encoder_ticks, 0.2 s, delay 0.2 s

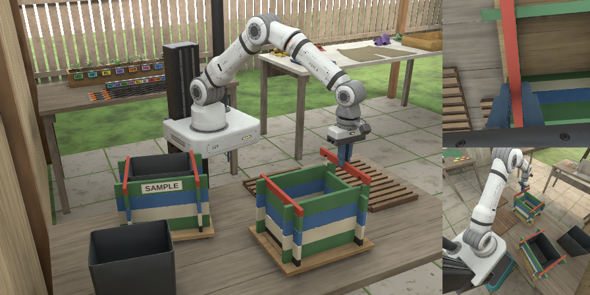R joints -10 43 77 0 60 20, 690 113 273, -1 0 -100, -18 -98 0, 11. Torso joints 597. Base. Camera 1488 -856 880, -77 49 -41, 55 83 -3
1933,2542,2924,2050,2729,2280,11,597,0,0,2048

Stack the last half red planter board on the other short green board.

1933,2564,2939,2050,2690,2280,0,597,0,0,2048
